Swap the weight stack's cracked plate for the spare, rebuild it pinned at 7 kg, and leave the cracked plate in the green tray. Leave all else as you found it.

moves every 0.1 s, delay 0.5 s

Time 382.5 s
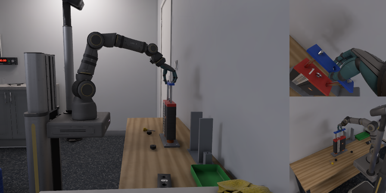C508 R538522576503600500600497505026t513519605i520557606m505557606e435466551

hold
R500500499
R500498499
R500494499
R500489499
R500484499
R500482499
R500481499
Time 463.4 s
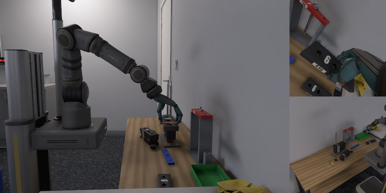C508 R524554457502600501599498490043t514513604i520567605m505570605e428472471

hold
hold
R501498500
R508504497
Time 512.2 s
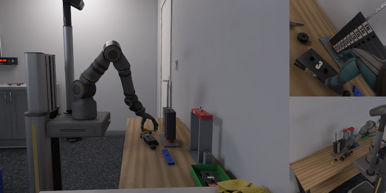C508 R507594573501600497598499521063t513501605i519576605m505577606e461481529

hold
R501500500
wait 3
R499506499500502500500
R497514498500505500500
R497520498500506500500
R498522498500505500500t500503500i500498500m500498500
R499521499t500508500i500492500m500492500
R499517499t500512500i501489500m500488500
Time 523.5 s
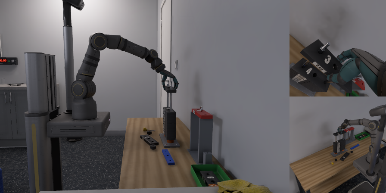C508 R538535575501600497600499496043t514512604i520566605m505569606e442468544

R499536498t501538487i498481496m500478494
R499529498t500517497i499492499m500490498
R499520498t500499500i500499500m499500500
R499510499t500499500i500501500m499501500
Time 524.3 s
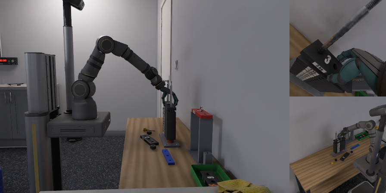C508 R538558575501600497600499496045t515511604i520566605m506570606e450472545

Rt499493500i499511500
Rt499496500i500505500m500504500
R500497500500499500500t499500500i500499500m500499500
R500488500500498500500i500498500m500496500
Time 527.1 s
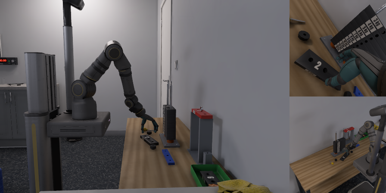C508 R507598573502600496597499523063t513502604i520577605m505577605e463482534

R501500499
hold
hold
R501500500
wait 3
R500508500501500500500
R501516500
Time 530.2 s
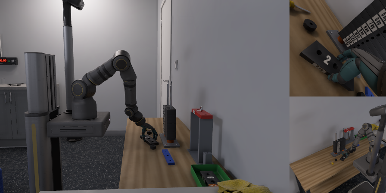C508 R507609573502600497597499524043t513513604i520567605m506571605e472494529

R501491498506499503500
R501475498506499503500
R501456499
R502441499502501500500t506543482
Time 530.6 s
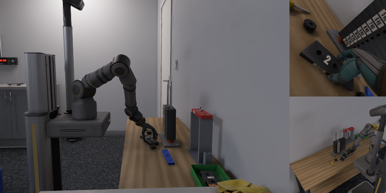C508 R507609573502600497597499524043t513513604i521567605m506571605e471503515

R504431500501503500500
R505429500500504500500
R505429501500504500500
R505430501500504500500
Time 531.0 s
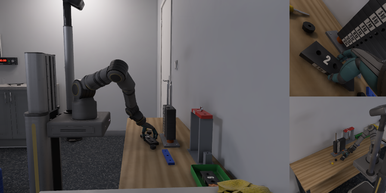C508 R508605573499600502597500525043t513513604i521567605m506571605e466500509

R506431502501505499500e442463536
R506432503501505499500e457485506
R506434502501506500500t502543481e474502477
R505432500501507500500e484510467
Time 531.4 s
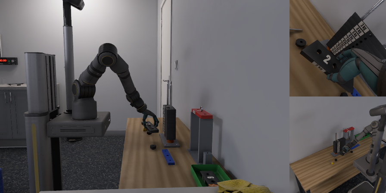C508 R509582573499600503598500522043t516513605i520567605m506570605e450478518

R505431499501508500500e490511470
R505430499500508500500e493509480
R506431500500509500500e497505490
R507432500501509500500t501543482
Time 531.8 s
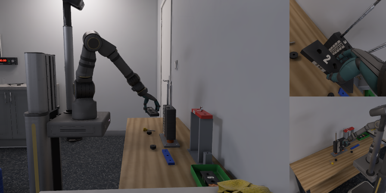C508 R511557574500600503599500515043t516513605i520567605m505570605e433469524

R510434500501509500500
R520444500501508500500
R532457502500506500500e512489532
R545474502500504500500e520490538
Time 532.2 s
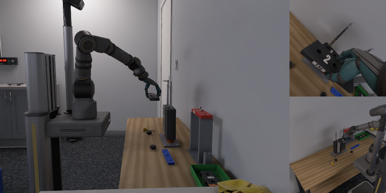C508 R512537573500600503600500507043t516513604i520567605m505570605e430472516

R552486502e530497533
R548495501
R538499501
R523500500
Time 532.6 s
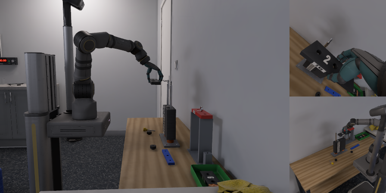C508 R519515574499600504600501495043t514513604i520567605m505570605e432470520

hold
hold
hold
hold
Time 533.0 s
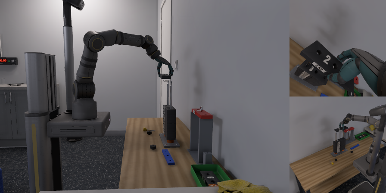C508 R533512575499600504600501494043t514513604i520567605m505571605e443470529

hold
hold
Rt501543482m499474492
R498497499
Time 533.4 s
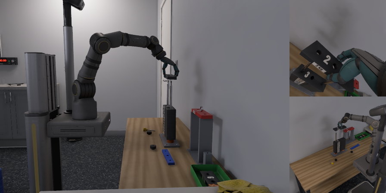C508 R538513575500600503600500494043t514513604i520567605m505571605e445471529

hold
hold
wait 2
Re498498504
Re493495511
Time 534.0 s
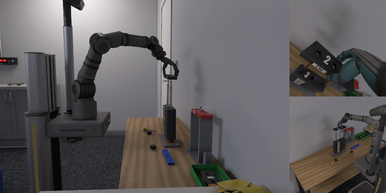C508 R537513575500600503600500494043t512513604i520567605m505571605e445471529

Rt506543482e490492517
Re488491520
Re489492519
hold
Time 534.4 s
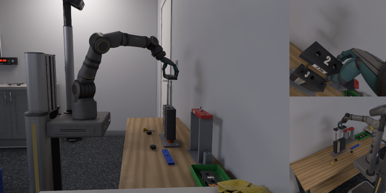C508 R537513575500600503600500494043t511513604i520567605m505571605e445471530

hold
R500496499
hold
hold
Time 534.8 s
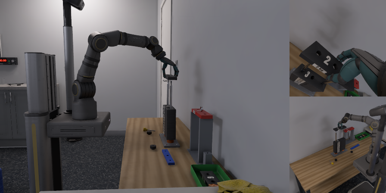C508 R537513575500600503600501494043t512513604i520567605m505571605e441468536

hold
R499498499499501499500
R499500500496501499500
R499501500495502499500
R500501501496501499500
R500502500498501499500
R500502500
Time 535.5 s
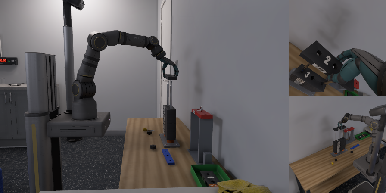C508 R537513575500600503600500494043t512513604i520567605m505571605e441468537

R499503499
R499503499
R499503499
R500503499
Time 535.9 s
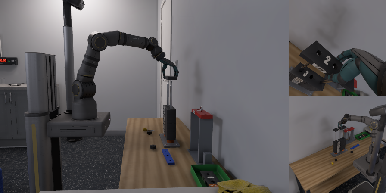C508 R537515575501600498600499492043t513513604i520567605m505571605e441468538

R500503499
R499503499
R499503499
R499503499
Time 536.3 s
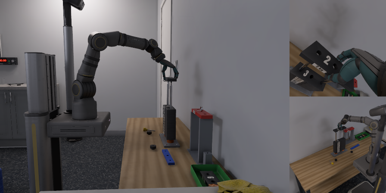C508 R537517575501600498600498492043t513513604i520567605m505571605e441468538

R500503500
R500503500t506543482
R500503499
R499503499
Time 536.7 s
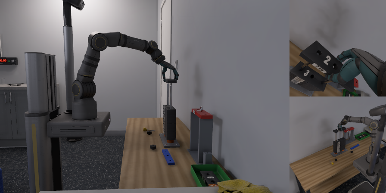C508 R537519575501600498600499492043t513513604i520567605m505571605e441468538

R499503499
R500504499
R500497499
hold
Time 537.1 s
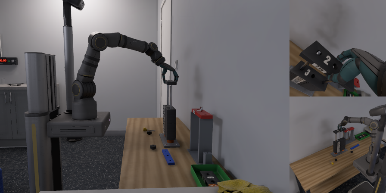C508 R537522575501600498600498492043t515513604i520567605m505571605e441468538

hold
hold
hold
hold
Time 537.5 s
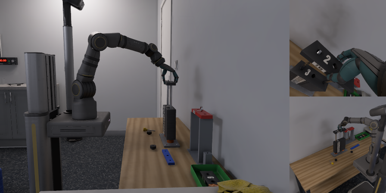C508 R537522575502600498600498492043t515513604i520567605m505570605e441468538

Rt502543482
R500495500
R500493500
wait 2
R499498499
R499500499
R499502499
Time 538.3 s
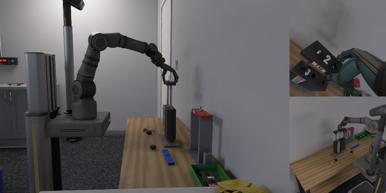C508 R537522575501600498600499492043t514513604i520567605m505570605e441468538

R500502499
R500503499
R500504499
R500502499500500500500
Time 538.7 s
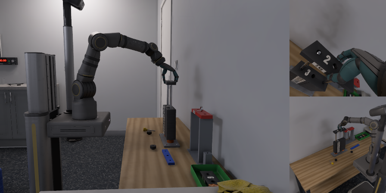C508 R537522575501600498600499492043t514513604i520567605m505570605e441468538

hold
hold
hold
hold
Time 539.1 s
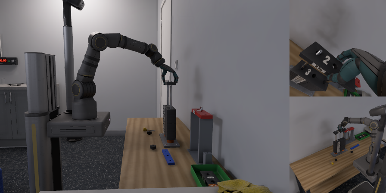C508 R537524575502600498600498492043t514513604i520567605m505570605e441468538

hold
hold
R500495499
hold
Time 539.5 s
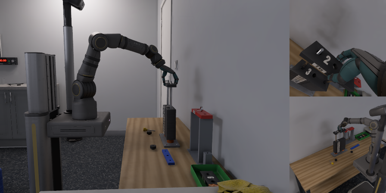C508 R537525575501600498600498492043t513513604i521567605m505571605e442468538

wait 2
R499502499
R499508499
R499516499
R499523500
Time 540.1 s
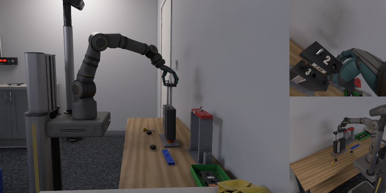C508 R537524575501600498600498492043t513513604i521567605m505571605e442468538

R499527500
R499529499
R499529499
R499529499
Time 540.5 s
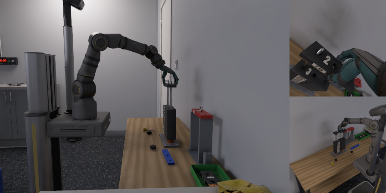C508 R537528575502600498600498492043t513513604i521567605m505571605e442468538

R499529500
R499529499
R499527499e513506498
R499526499t503534489i498483497m500480495
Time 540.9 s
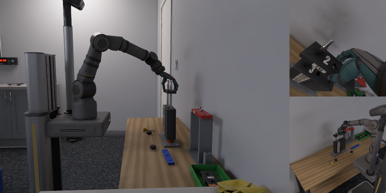C508 R537537575501600498600498492043t513513604i521567605m505571605e445469538

R500520500t501512498i499494499m500493499
R499513499t500499500i500501500m499500500
R499505499t500499500i500501500m499501500
Rt500499500i500501500m500502500
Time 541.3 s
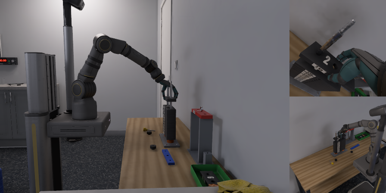C508 R537549575501600498600498492043t513513604i521567605m505571605e449471538

R500500499500500500500t500499500i500502500m500502500
Rt500495500i500505500m500505500
Rt500490500i499511500m500509500
Rt500492500i499508500m500507500
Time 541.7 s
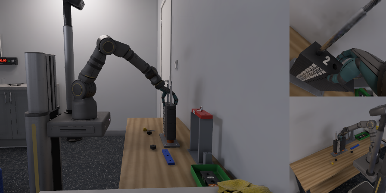C508 R537556575502600498600498492048t513510604i521569605m505573606e452473538

Rt500496500i500502500m500502500
Ri500498500m500498500
R500501499m500496500
Rt500501500m500496499
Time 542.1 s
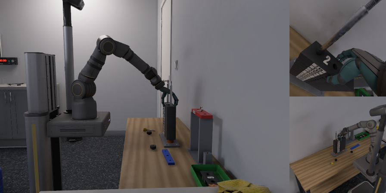C508 R537556575502600498600498492059t513505604i521575606m505578606e452473538

Ri500499500
Rm500499500
R501499500
hold
R500494500500499500500
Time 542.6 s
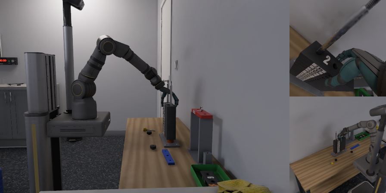C508 R537556575502600498600498492064t513501604i520577605m505578606e452473538

R499485500500497500500
R497476500501494501500
R493472502502490501500
R482474501502490501500
R466482500502493501500
R459489496
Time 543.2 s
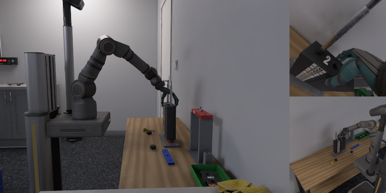C508 R537555575502600498600498493062t513502604i520577605m505577605e451472538

R462496491500499501500
R470500487
R476501484
R483498473
